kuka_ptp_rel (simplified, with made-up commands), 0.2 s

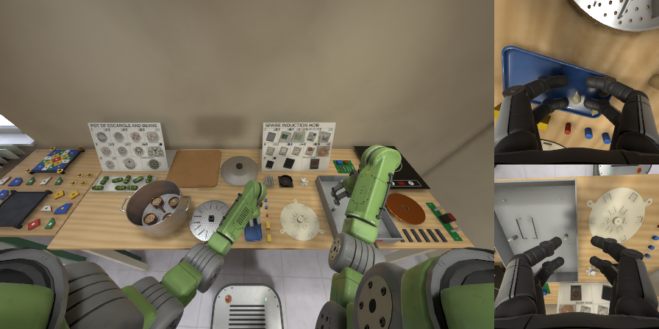R joints 30 -12 77 47 121 147 1, 455 -413 202, 0 0 -100, 0 100 0, 43, tips 18 -30 146, 18 30 146, -18 30 146, -18 -30 146. L joints -31 4 29 59 138 118 12, 450 -17 10, -3 6 -100, 94 35 -1, 22, tips 19 19 131, 18 -19 131, -18 -19 130, -18 19 130. Torso joints 847. Base. Head 0 49. Camera 111 -2 831, 65 0 -76, 0 -100 0

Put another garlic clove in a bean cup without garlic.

R: GRIP(43.6)
L: PTP_REL {A1 0.00, A2 0.28, A3 -0.30, A4 -0.26, A5 0.24, A6 -0.42, A7 0.25}
L: GRIP(22.1)
